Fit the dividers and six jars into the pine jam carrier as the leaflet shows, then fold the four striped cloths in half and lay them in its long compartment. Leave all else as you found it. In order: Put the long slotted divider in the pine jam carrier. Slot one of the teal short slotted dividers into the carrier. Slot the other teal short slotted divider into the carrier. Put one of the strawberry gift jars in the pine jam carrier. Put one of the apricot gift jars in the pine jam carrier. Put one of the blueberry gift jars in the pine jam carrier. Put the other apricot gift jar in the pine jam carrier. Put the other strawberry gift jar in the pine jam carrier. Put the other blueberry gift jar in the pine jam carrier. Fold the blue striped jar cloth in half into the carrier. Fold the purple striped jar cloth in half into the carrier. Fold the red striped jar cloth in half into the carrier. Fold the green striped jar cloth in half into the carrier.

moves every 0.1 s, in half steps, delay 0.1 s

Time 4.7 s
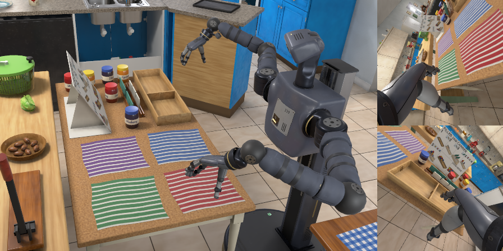C531 R519707753500600500407500463096t515488623i521606624m504606625r487607622l472604602e611682740 L528709502467593484564510424096t515512623i521394624m504394625r487393622l472396602e630691472

L580492482515498471500e531502499
L570490486513500475500
L562490488510500478500
L554490492508500482500
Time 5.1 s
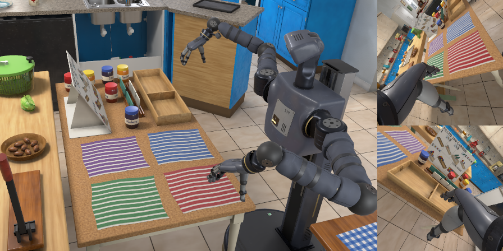C531 R519707753500600500407500463096t515488623i521606624m504606625r487607622l472604602e611682740 L547708498487599494567504426096t515512623i521394624m504394625r487393622l472396602e639691471

L546490494507502486500
L534492497505502490500
L524494497503500492500
L514498498
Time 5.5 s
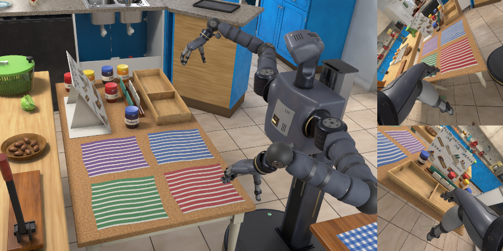C531 R519707753500600500407500463096t515488623i521606624m504606625r487607622l472604602e611682740 L557706497498600499566501425096t515512623i521394624m504394625r487393622l472396602e644690471

hold
L500500500
hold
hold
R498500491t500507501i500493501m500492500r500493500l500495503
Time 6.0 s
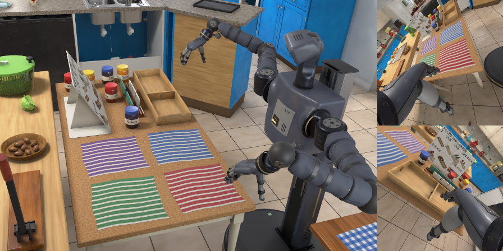C531 R519707753500600500407500463096t515488623i521606624m504606625r487607622l472604602e611682740 L559706497500600500567500425096t515512623i521394624m504394625r487393622l472396602e644689471

R496500480t500512501i500488501m500488500r500488500l500491505
R492500464t500513501i500487501m500488500r500488500l501491504
R486500448500502500500t500512500i500489500m500488500r500488500l501490504
R481500426t500512500i500489500m500488500r500488500l500492503
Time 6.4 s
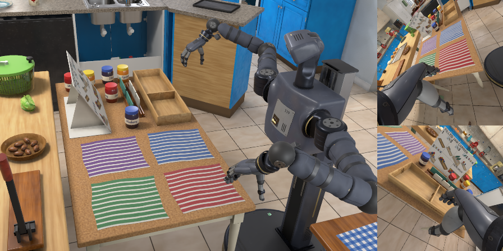C531 R517707747500600500407500463076t515501624i521592626m504593625r488594622l472595607e611682740 L559706497500600500567500425096t515512623i521394624m504394625r487393622l472396602e644689471

R477502411500502500500t500512500i500490500m500488500r500488500l500486502
R476502404t500512500i500489500m500488500r500488500l500487500
R476502404498502501500t500510500i500488500m500488500r500488500l500490499
R475502405t500508500i500495500m500495500r500495500l500497500
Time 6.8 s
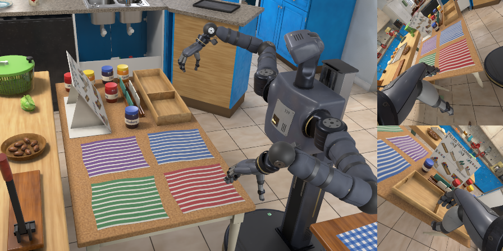C531 R513707728501600500406501465046t515516625i521578626m504577625r488578622l473578609e611680740 L559706497500600500567500425096t515512623i521394624m504394625r487393622l472396602e644689471

R476502404500502500500t500502500i500496500m500496500r500496500l500497500
R475502402500502500500t500502500
R475502402t500503499i500496499
R476502404498502501500t500502500i500499500
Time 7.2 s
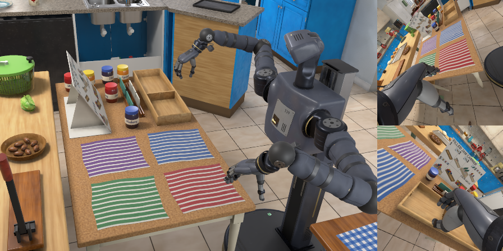C531 R507708707500600500406500466036t515521624i521572626m504572625r488572622l473574609e604678740 L559706497500600500567500425096t515512623i521394624m504394625r487393622l472396602e644689471

R478502405e436508500
R481502405500502500500i500501500
R485502404500502500500
R492504403
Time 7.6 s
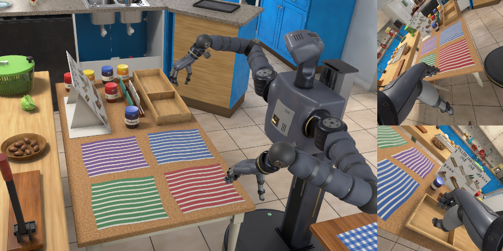C531 R503708687500600501405500468034t515523624i521571625m504571625r488572622l473574609e591679740 L559706497500600500567500425096t515512623i521394624m504394625r487393622l472396602e644689471

R499504402
R505504403
R510504403
R513504403
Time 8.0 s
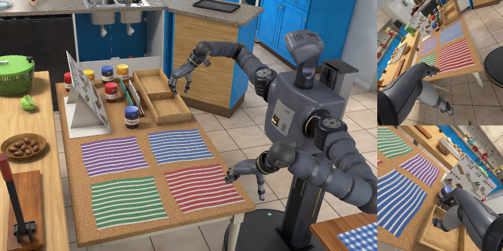C531 R503709666500600500405500468034t515523625i521571625m504571625r488572622l473574609e573683737 L559706497500600500567500425096t515512623i521394624m504394625r487393622l472396602e644689471

R515504402
R515504402
R515506402e400526431
R516504400e403520420
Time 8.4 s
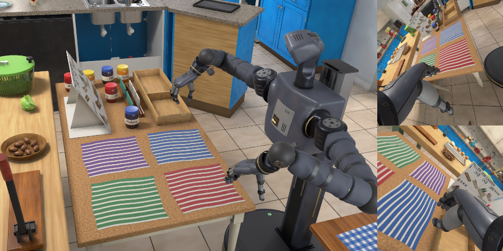C531 R506710645500600500405500468034t515523625i521571625m504571625r488572622l473574609e552691727 L559706497500600500567500425096t515512623i521394624m504394625r487393622l472396602e644689471

R518504402
R518506402
R515504402
R515504402e438488403
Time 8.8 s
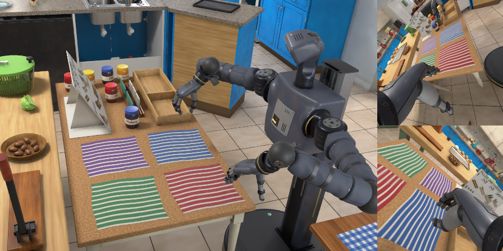C531 R509711623500600500405500468034t515523625i521571625m504571625r488572622l473574609e532695708 L559706497500600500567500425096t515512623i521394624m504394625r487393622l472396602e644689471

R516504403e450468413
R514502419e465462430
R511502437e475468445
R507502459e488474465
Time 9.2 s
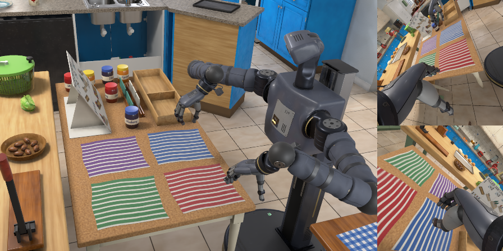C531 R512712604500600501405500468034t515523625i521571625m504571625r488572622l473574609e521690689 L559706497500600500567500425096t515512623i521394624m504394625r487393622l472396602e644690471

R506502476e494480481
R504500489
hold
hold
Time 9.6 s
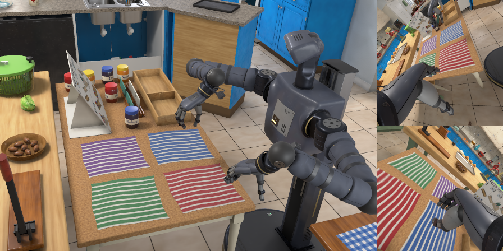C531 R513712599500600501405500468034t515523625i521571625m504571625r488572622l473574609e519685684 L559706497500600500567500425096t515512623i521394624m504394625r487393622l472396602e644690471

R498500501
hold
B500500496
B500500490
B500500482
B500500474
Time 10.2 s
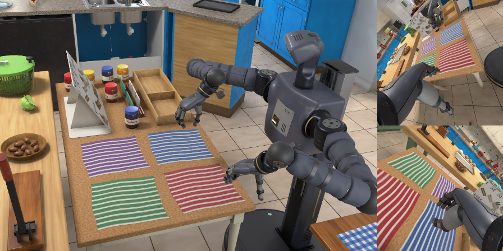C531 R513712601500600500405500469034t515523625i521571625m504571625r488572622l473574609e520686685 L558706497500600500566500425096t515512623i521394624m504394625r487393622l472396602e643690471

R500500503 L498500501500502500500 B500500467
R500500503498502501500 L498500501 B500500460
B500500454
L500498503 B500500448
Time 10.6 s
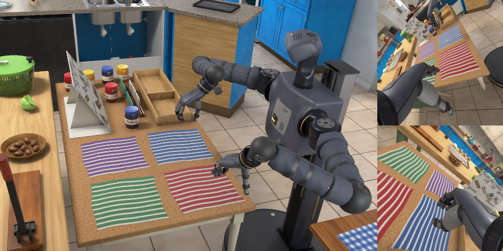C531 R512712612500600500402500479034t515523625i521571625m504571625r488572622l473574609e527686696 L547706505500600500558500418096t515512623i521394624m504394625r487393622l472396602e629690471

R500500503 B500500443
B500500437
B500500432
L500500503 B500500428
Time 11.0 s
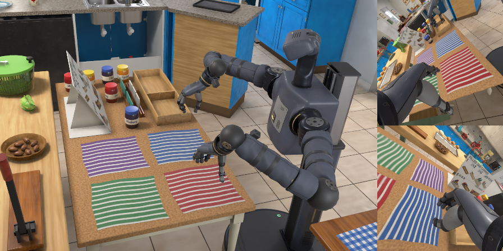C531 R514712633499600500400499496034t515523625i521571625m504571625r488572622l473574609e543686713 L530706522500600500543500410096t515512623i521394624m504394625r487393622l472396602e605690474

B500500424
B500500421
R501500502 B500500419
B500500417
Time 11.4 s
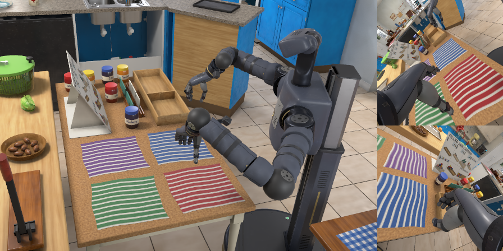C531 R522712660500600500402500518034t515523625i521571625m504571625r488572622l473574609e568686731 L513706548500600500522500402096t515512623i521394624m504394625r487393622l472396602e575690484

B500500415
B500500415
B500500415
B500500416
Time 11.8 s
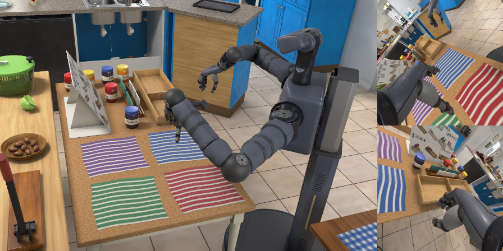C531 R537712687500600500409500542034t515523625i521571625m504571625r488572622l473574609e599686744 L500706580500600500497500400096t515512623i521394624m504394625r487393622l472396602e545690503

B500500417
B500500419
B500500422
B500500425
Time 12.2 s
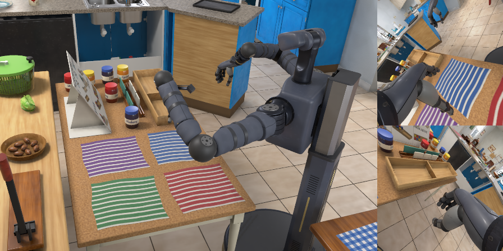C531 R559712708500600500423500563034t515523625i521571625m504571625r488572622l473574609e633686748 L496706614500600500472500404096t515512623i521394624m504394625r487393622l472396602e520690529

B500500430
B500500434
B500500439
L499500498 B500500444
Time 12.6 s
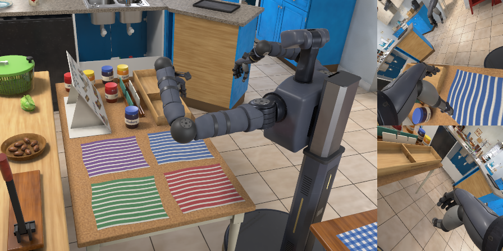C531 R581712722500600500438500578034t515523625i521571625m504571625r488572622l473574609e662686746 L500706644500600500452500412096t515512623i521394624m504394625r487393622l472396602e505690555

R499500498 B500500451
B500500457
B500500464
L500500497 B500500470
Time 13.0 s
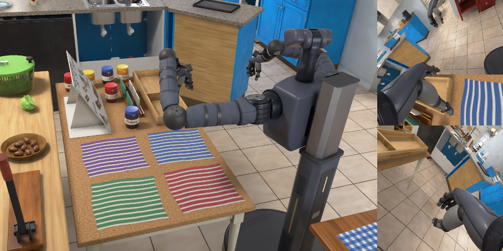C531 R598712729500600500450499587034t515523625i521571625m504571625r488572622l473574609e682686740 L506706664500600500440500420096t515512623i521394624m504394625r487393622l472396602e498690575

B500500478
R499498498 B500500485
L499500498 B500500493
B502500498
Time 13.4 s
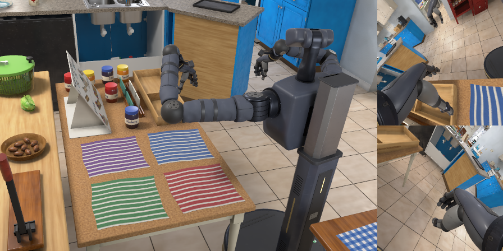C531 R606712731500600500457500590034t515523625i521571625m504571625r488572622l473574609e690686736 L510706673500600500434500425096t515512623i521394624m504394625r487393622l472396602e496690585

B507500500
B514500500
B521500500
B528500500
